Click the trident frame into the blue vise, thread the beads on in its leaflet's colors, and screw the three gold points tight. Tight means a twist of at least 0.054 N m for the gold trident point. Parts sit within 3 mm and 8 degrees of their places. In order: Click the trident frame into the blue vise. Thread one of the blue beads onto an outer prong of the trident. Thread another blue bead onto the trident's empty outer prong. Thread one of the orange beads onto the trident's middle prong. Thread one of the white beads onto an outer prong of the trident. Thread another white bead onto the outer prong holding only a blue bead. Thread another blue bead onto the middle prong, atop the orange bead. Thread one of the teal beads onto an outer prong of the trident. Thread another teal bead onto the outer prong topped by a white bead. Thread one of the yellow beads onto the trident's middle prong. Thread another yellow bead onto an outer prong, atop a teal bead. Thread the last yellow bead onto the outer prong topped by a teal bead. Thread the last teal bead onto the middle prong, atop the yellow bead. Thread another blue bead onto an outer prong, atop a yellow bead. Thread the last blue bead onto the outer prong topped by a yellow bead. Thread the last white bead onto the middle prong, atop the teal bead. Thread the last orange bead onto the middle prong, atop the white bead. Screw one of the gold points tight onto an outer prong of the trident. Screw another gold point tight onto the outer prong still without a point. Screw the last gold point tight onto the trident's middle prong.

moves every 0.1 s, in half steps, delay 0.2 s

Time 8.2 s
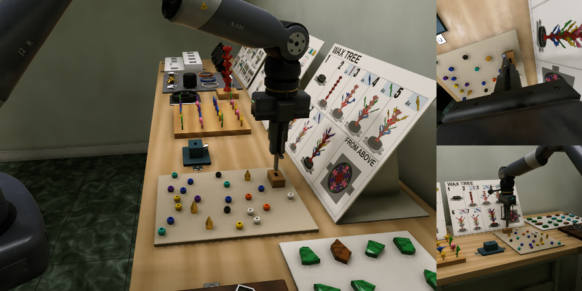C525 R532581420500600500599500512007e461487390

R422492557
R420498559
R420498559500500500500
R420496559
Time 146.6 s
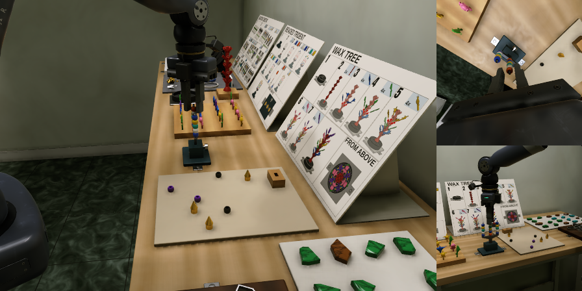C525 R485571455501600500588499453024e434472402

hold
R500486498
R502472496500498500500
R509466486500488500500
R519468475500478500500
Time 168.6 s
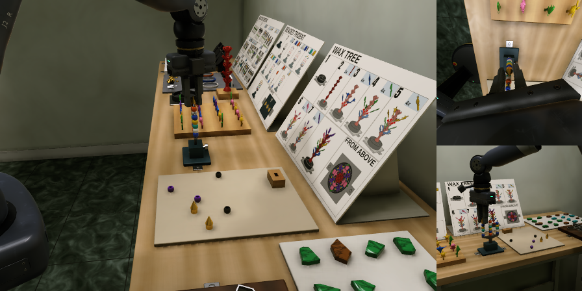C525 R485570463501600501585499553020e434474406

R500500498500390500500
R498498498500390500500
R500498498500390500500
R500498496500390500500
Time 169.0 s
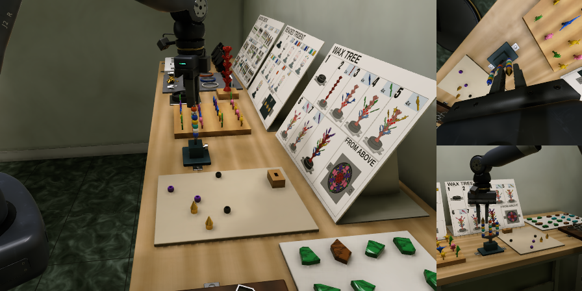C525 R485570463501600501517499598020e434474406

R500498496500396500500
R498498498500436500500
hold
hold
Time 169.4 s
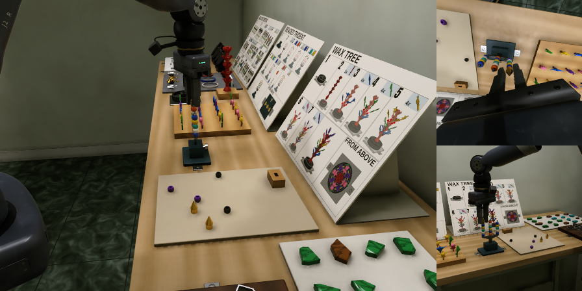C525 R485570463501600501444500583020e434474406

R500498498500500500500
hold
R500498498500500500480
hold
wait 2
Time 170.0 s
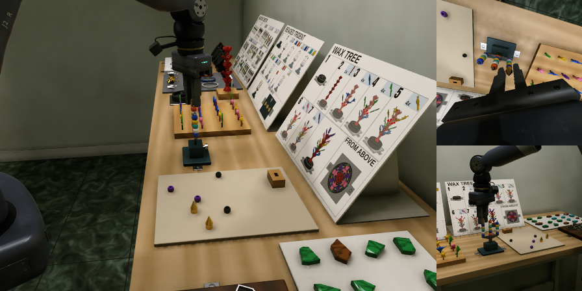C525 R485570463501600500441500580016e434474406

R498498498500508500500
R498498498500546500500
R498498498500588500500
R498500498502606500500
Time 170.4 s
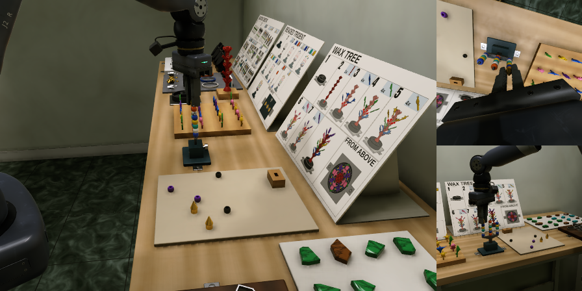C525 R485570463501600500443500582013e434474406

R498500498502610500500
R498500498500610500500
R498498498500610500500
R498500498500610500500
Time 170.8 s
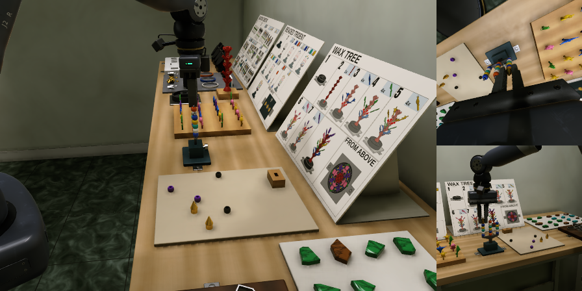C525 R485570463501600501512499599013e434474406

R498500498500610500500
R500500498500610500500
R500498498502610500500
R500500498502610498500
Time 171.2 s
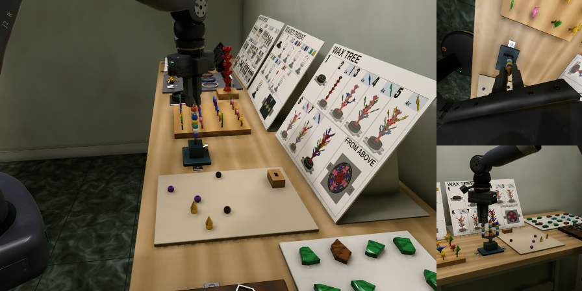C525 R485570463501600500582499557013e434474406

R500500500500608500500
R500498500500610500500
R500498498500612498500
R500498498502610498500
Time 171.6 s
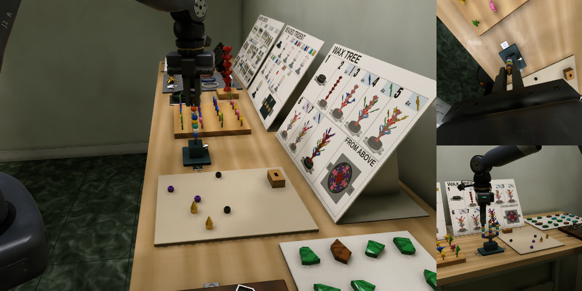C525 R485570463501600500598499478013e434474406

R500500498502610500500
R500500498500610500500
R500498498500610500500
R500498498502610500500
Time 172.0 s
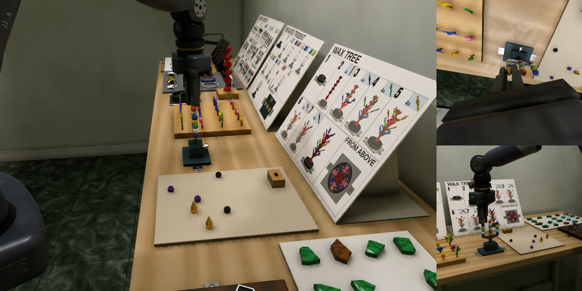C525 R485570463501600501549500413013e434474406

R500500498500610500500
R500500498500610498500
R500498498500610498500
R500500498502610500500
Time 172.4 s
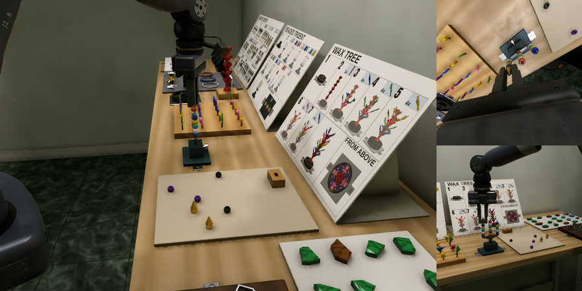C525 R484570463500600500468500405013e434474406

R500500498502610500500
R500500498500608500500
R500498498500608498500
R500500498500612498500
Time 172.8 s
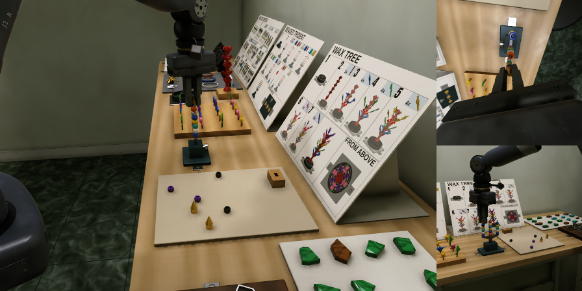C525 R485570463500600501408501461013e434474406

R500500498500602500500
R500500498500564500500
hold
hold
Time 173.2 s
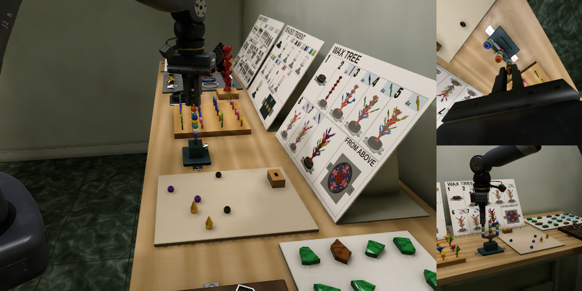C525 R485570463500600500408500540013e434474406

hold
R500498498500500500510
R500498498500500500507
hold
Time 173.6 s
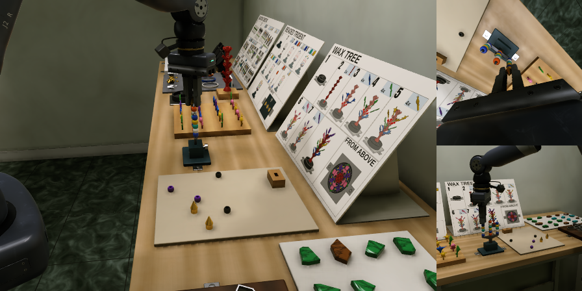C525 R485570463501600500412500548013e434474406

hold
R498500498500476500500
R498500498500430500500
R500498498500400500500
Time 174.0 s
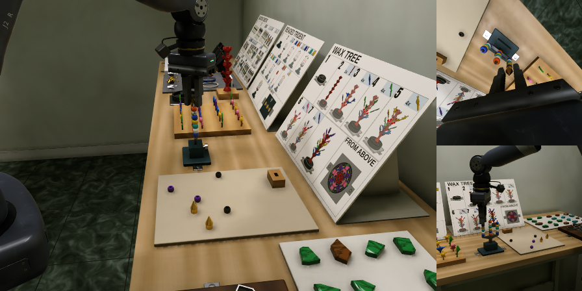C525 R485570463500600500411500546020e434475406

R500498498500392500500
R500498496500392500500
R498498496500388500500
R498498498500390500500
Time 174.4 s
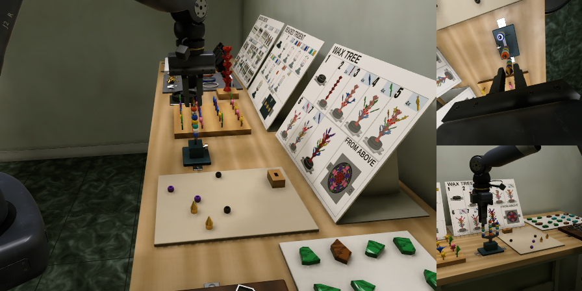C525 R485571463501600500403501475020e434475406

R500498498500390502500
R500498498500390502500
R500498498500388500500
R498498498500390500500
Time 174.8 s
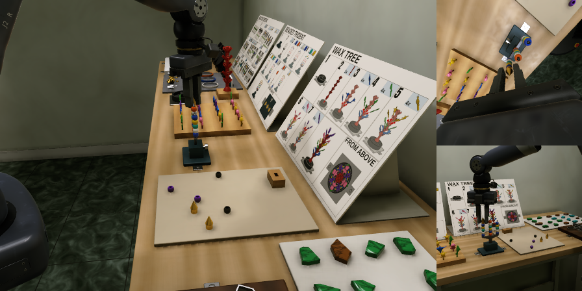C525 R485570463501600500454500411020e434474406

R498498498500392500500
R500500498500388500500
R500500498500390500500
R500498496500390500500
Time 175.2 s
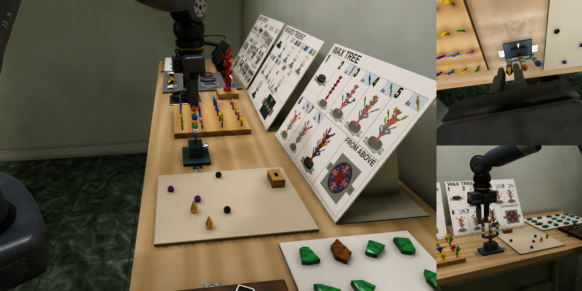C525 R484570463501600501535500406020e434474406

R500498496500390500500
R500498498500390500500
R500498498498390500500
R500498498498390500500
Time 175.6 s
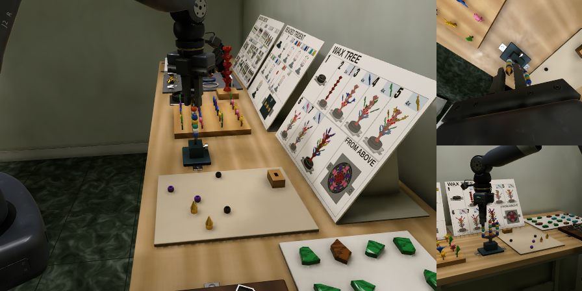C525 R485570463501600501593499463020e434474406

R498500498500392500500
R498498498500390500500
R500498498500390500500
R500498498500390500500
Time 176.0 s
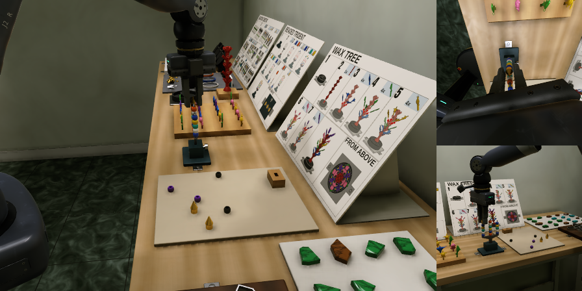C525 R485571463501600501590499544020e434474406

R500498498500390500500
R498498498500390500500
R498498498500392500500
R500498498500392500500
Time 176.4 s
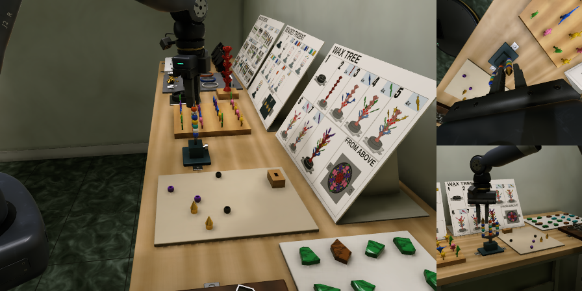C525 R485570463501600501527499596020e434474406

R500498498500390500500
R500500496500414500500
R500500496500458500500
R500498498
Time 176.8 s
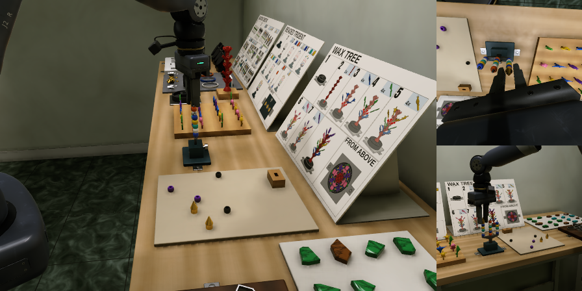C525 R485570463501600501449500586020e434474406

hold
hold
R498498498500502500480
hold
R500498498500500500500
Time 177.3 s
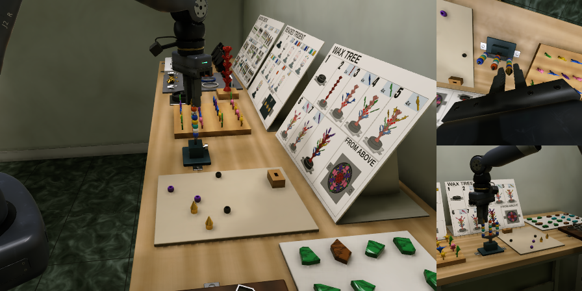C525 R485570463501600501440500580020e434474406

hold
hold
hold
hold
hold
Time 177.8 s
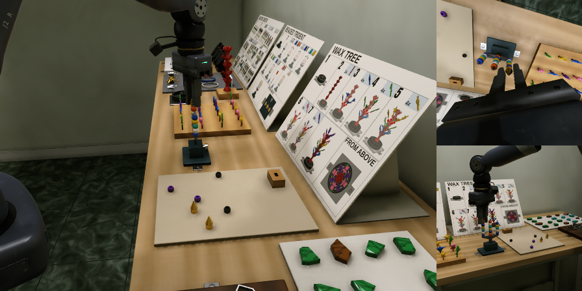C525 R485570463501600500441500581016e434474406

R498500498500524500500
R498500498500570500500
R498500498500600500500
R498500498500608500500
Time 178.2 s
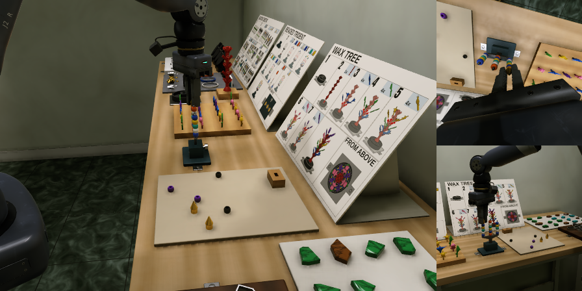C525 R485570463501600500447500585013e434474406

R498500498500610500500
R498500498500610500500
R498500498500612500500
R498500498500610498500
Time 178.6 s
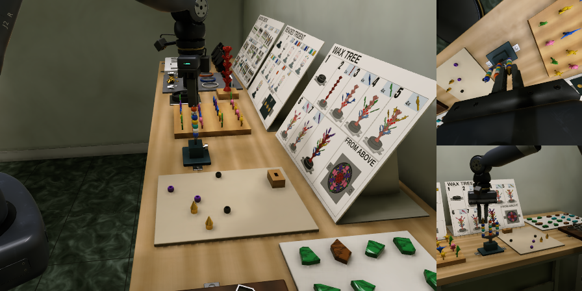C525 R485570463501600500522500597013e434474406

R498500500500610498500
R498500500502608500500
R498500500502610500500
R500500500502612500500
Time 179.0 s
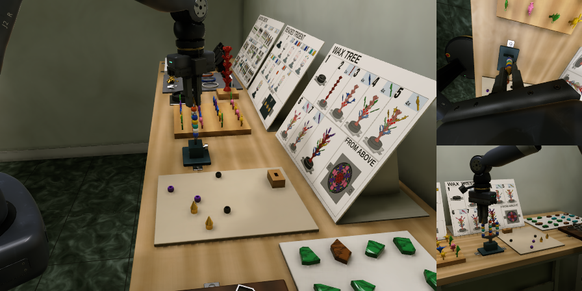C525 R485570463501600500587499548013e434474406

R500500500502610500500
R500500500500610498500
R500500500500610498500
R500500500502610500500
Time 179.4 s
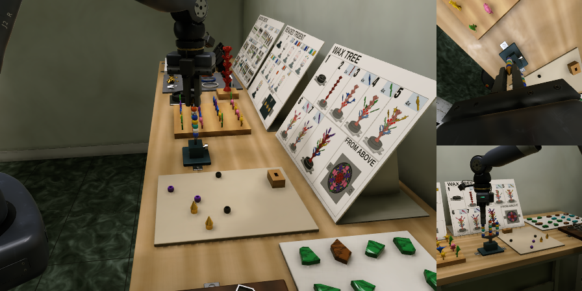C525 R485570463501600500595500468013e434474406

R500500500502610500500
R500500500502610498500
R500500500502608498500
R500500498502608500500
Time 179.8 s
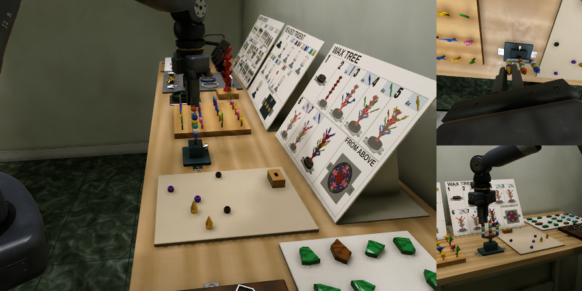C525 R484570463501600500539500408013e434474406

R500500498500612500500
R500500498500610500500
R500500498502610500500
R500500498502612500500
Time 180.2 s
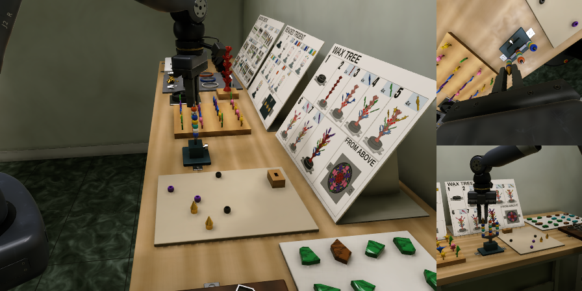C525 R484571463501600500458500409013e434474406

R500500498500610500500
R500500498500610498500
R500500496500608498500
R500500496500610500500
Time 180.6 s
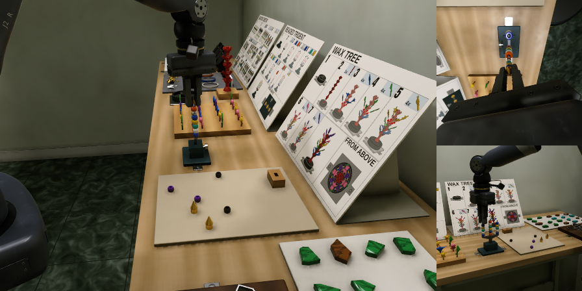C525 R485571463500600501404500471013e434475406

R500500496500586500500
R500500496500542500500
hold
hold
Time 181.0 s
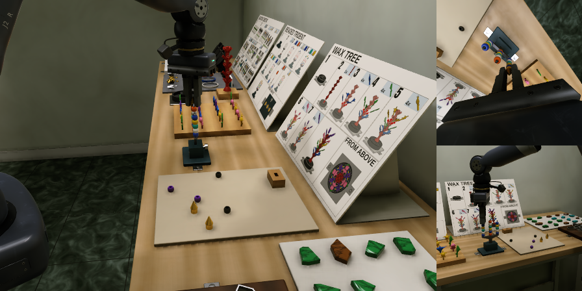C525 R485571463501600501410500544013e434474406

R498500498500500498510
R498500498500500500507
R500498498
hold
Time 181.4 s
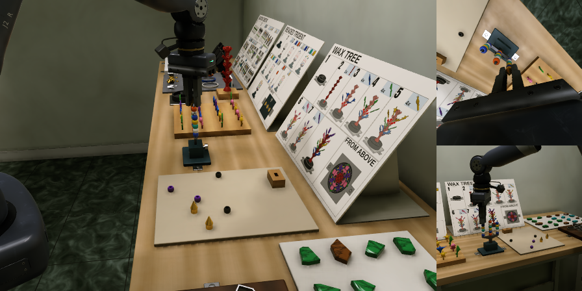C525 R485571463501600501413501549017e434474406

R500498498500492498500
R498498498500454498500
R498498498500412500500
R500498498500392502500
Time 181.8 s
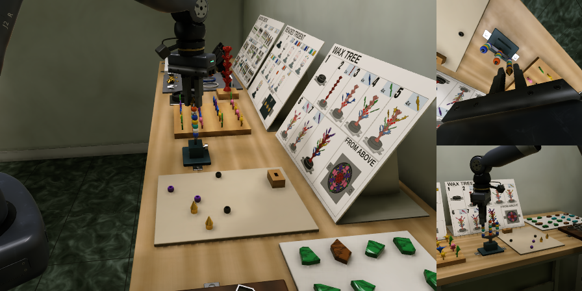C525 R485571463501600500411501546020e434474406

R500498498500392500500
R500498498500390500500
R498498498500390500500
R500498498500390500500
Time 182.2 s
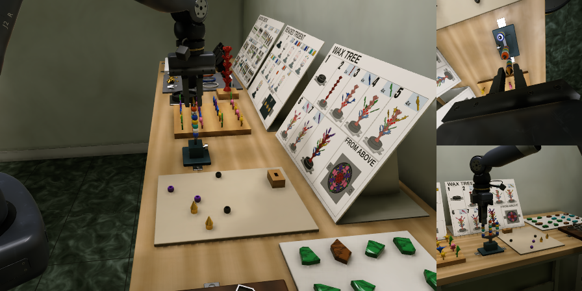C525 R485571463501600500403501475020e434474406

R500498496500388500500
R500498496500390500500
R498500498500390500500
R500498498500390500500
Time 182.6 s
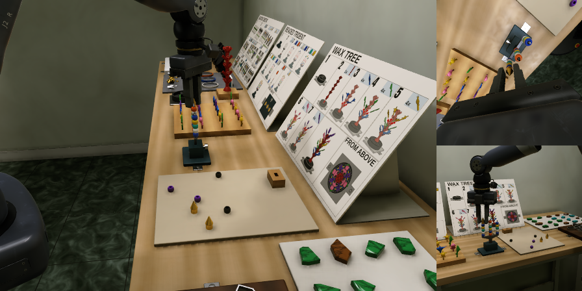C525 R485571463501600501454501411020e434474406

R500498498498390500500
R500498498498390500500
R498500498500390502500
R498498498500390502500
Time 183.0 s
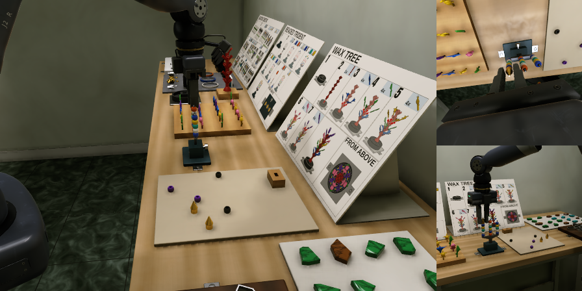C525 R485570463501600500535500406020e434474406

R500498498500390500500
R500498498500390500500
R500500496500390500500
R500500498500390500500
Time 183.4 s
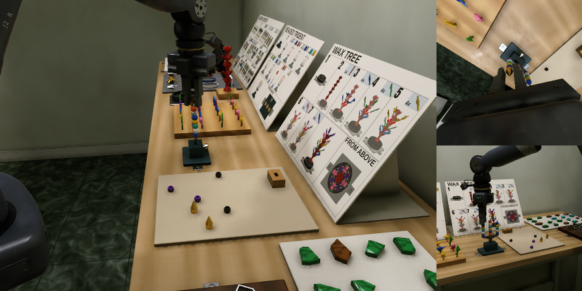C525 R485571463501600501593500463020e434474406

R498498498500390500500
R498498498500390500500
R500498498500390500500
R500498498500390500500
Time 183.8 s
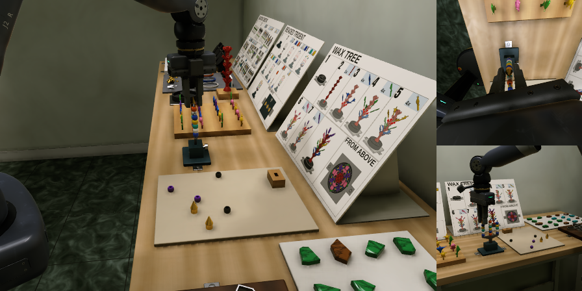C525 R485571463501600500590499544020e434474406

R500498496500390500500
R498498496500390500500
R500498498500390500500
R500498498500388500500
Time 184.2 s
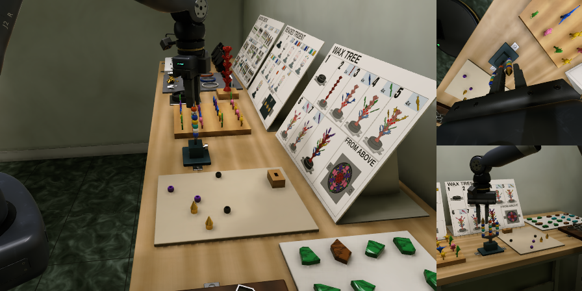C525 R485571463501600500527499596020e434474406

R500498498500398500500
R498498498500438500500
R498498498500480500500
hold
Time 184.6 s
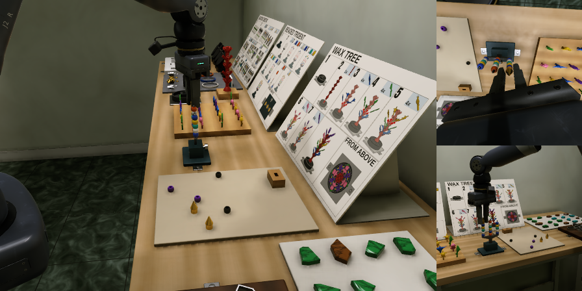C525 R485571463501600500448500586020e434474406

hold
R500500498500500500480
hold
hold
hold
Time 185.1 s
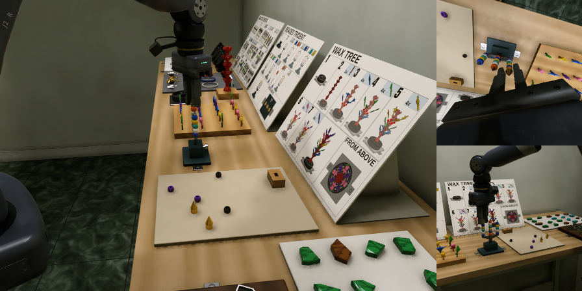C525 R485571463501600500441500581020e434474406

hold
hold
R500498498502522500500
R500498498502562500500
R500498498500588500500
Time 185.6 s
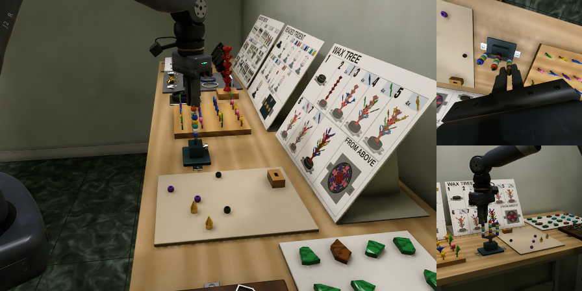C525 R485571463501600500441501581013e434475406

R500498498500596500500
R500498498502596498500
R500498498502598498500
R498498498500596500500
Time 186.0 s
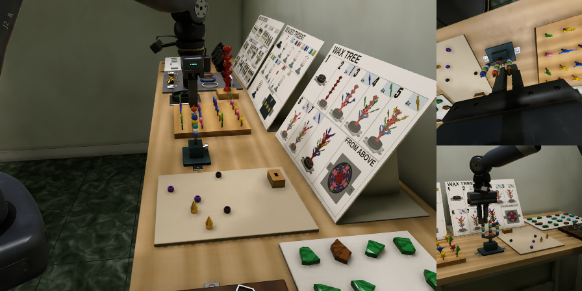C525 R485571463500600500494500600013e434475406

R498498498500596500500
R500498498500596500500
R500498498502598500500
R500498498502596500500
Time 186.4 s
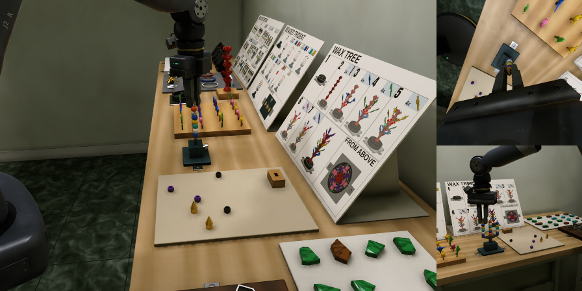C525 R485571463501600500563499578013e434474406

R500498498500596500500
R500498498500598500500
R500498498500598498500
R500498500500598498500
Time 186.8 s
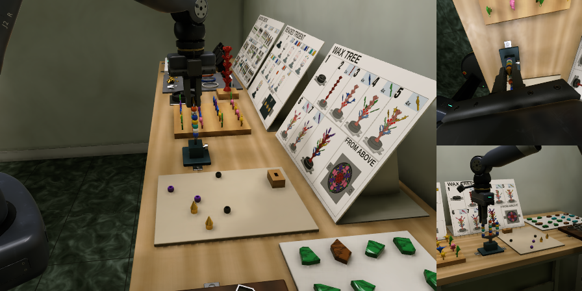C525 R485571463500600500599499516013e434474406

R500498498500598500500
R498498496502576500500
R498498496500536500500
R498498498500510500500
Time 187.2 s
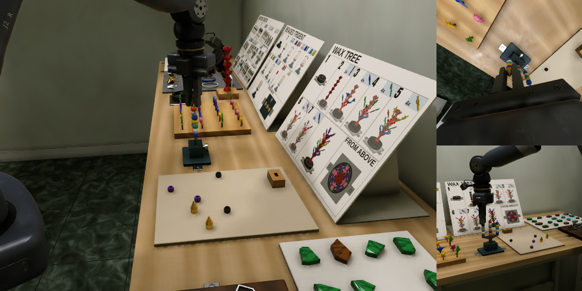C525 R485571463501600500584499446013e434475406

hold
hold
R498498498500500500510
R498498498500500500508
